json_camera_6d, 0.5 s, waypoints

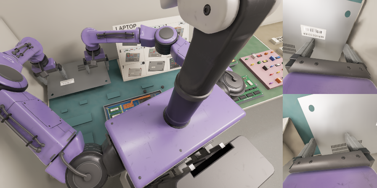R -244 -141 850, -7 55 83, -94 24 -24, 94. L -457 -80 803, 3 52 85, -94 30 -15, 94. Base. Camera 712, 2 -54 -84
{"right": {"position": [-0.244, -0.141, 0.850], "rotation": [0.331, 0.798, -0.505, -0.941, 0.237, -0.242], "gripper": 0.094}, "left": {"position": [-0.457, -0.080, 0.803], "rotation": [0.333, 0.800, -0.499, -0.942, 0.300, -0.149], "gripper": 0.094}, "base": [0.000, 0.000, 0.000]}

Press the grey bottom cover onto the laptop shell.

{"right": {"position": [-0.247, -0.141, 0.848], "rotation": [0.328, 0.798, -0.505, -0.941, 0.228, -0.251], "gripper": 0.094}, "left": {"position": [-0.454, -0.081, 0.804], "rotation": [0.331, 0.802, -0.498, -0.942, 0.306, -0.135], "gripper": 0.094}, "base": [-0.022, 0.000, -0.002]}
